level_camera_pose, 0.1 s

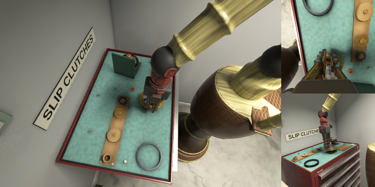R 89 532 256, 0 100 0, -99 0 17, 11. Camera 609, 7 85 52, 100 -8 0
R522633314500600500401500517011

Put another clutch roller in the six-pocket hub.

R522633315500600500401500517007
